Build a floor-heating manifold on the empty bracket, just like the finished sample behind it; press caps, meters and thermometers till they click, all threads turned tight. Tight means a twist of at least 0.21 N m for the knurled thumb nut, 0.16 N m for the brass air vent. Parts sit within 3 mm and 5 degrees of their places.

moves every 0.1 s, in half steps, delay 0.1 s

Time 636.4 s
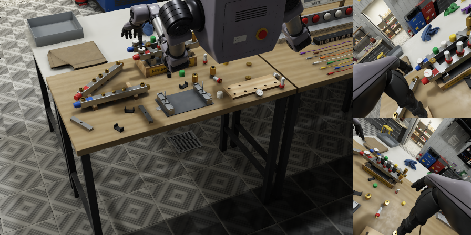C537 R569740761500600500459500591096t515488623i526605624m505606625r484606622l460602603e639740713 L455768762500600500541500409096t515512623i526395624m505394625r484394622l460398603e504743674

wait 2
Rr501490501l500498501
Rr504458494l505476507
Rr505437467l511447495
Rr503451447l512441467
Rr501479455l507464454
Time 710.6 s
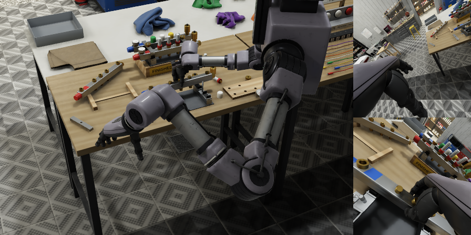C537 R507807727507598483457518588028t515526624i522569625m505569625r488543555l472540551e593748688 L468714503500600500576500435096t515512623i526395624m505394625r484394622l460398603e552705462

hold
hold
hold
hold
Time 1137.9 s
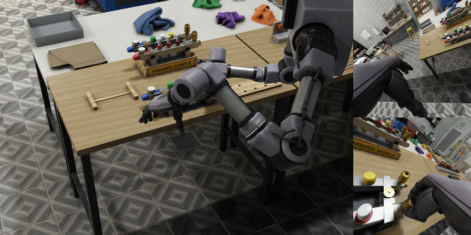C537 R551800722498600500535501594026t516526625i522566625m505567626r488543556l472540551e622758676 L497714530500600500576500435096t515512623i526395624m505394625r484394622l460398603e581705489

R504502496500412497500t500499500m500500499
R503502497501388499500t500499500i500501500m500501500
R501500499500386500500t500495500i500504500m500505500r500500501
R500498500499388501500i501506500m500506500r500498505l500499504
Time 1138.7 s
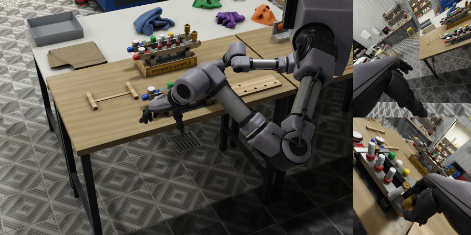C537 R551801722501600500423501564040t516520624i523575626m505574625r488541561l473539555e651751692 L497714530500600500576500435096t515512623i526395624m505394625r484394622l460398603e581705489

R500498500499388501500
R500498500499388501500
R501498501497390500500l500500501
R500498503497390500500
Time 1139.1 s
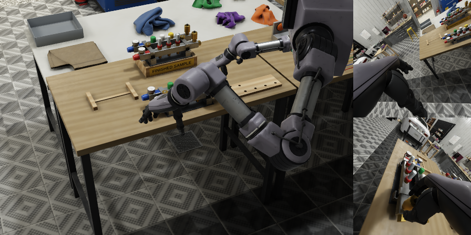C537 R552801721501600501401501487040t515520624i523574626m505574625r489540566l473538559e655736721 L497714530500600500576500435096t515512623i526395624m505394625r484394622l460398603e581705489

R499498501497390500500t500504500i500496500m500497500
R499498501497388500500t500507500i499493500m500494500
R497496500497388500500t500510500i499490500m500491500
R499496499497386500500t500505500i499494500m500490500
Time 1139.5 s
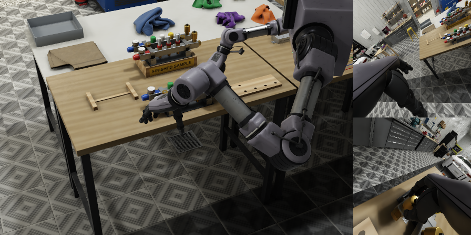C537 R552801722501600502440502420033t515523624i523571626m505571625r489540566l473538560e641730735 L497714530500600500576500435096t515512623i526395624m505394625r484394622l460398603e581705489

R499496499497406500500t500500499i500498500m500499500
R497498500497448500500t500515496i500494498m500495498r500500499l500500499
Rt502531489i499487495m500490494r500500497l500500497
Rt504541482i498481493m500483492
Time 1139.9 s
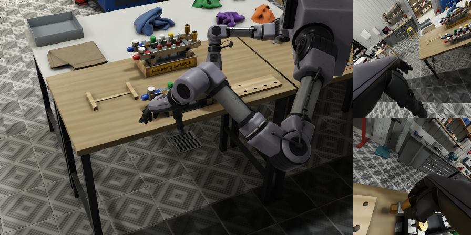C537 R552801722499600500496500400027t516524625i522566626m505567626r489540566l473538560e626738730 L497714530500600500576500435096t515512623i526395624m505394625r484394622l460398603e581705489

Rr500500497l500500498
R500498497500518500500t504539482i498480493m500482492r500500497l500500498
R499498496500554500500l500500498
R499498496500584500500r500500497l500500498
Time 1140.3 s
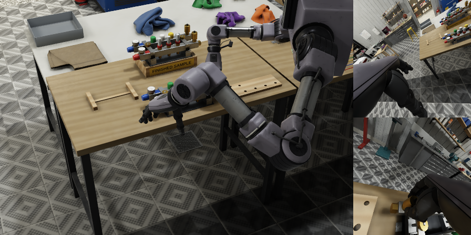C537 R552801722500600500494500400023t515528624i522565625m505566625r489540562l473538556e627737730 L497714530500600500576500435096t515512623i526395624m505394625r484394622l460398603e581705489

R497498497500594500500
R499500499501594501500r500501497l500501498
R499500499500596503500
R499498499500596503500t505537483i498481493m500483492r500501498l500501498
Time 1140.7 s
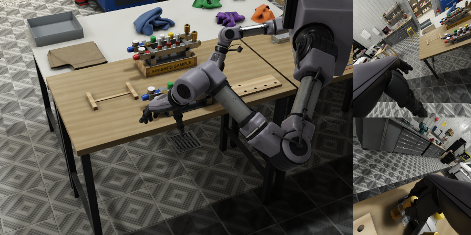C537 R552801722502600501443501418023t514528624i522565625m505566625r489540559l473538554e642729735 L497714530500600500576500435096t515512623i526395624m505394625r484394622l460398603e581705489

R499498499500598503500
R499498499501586501500
R499498499501568501500t505536484r500502499l500501499
R499498501501552501500
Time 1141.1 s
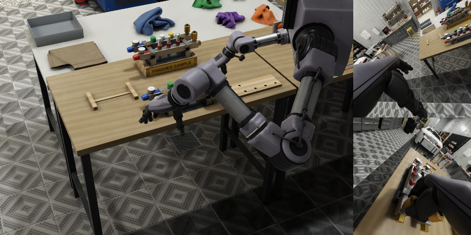C537 R552801721501600499402501480023t514528624i522565625m505567625r488542556l473539552e654734725 L497714530500600500576500435096t515512623i526395624m505394625r484394622l460398603e581705489

R499498501501546501500
R499498501503544500500
R499498501501546499500
R500498503501544499500
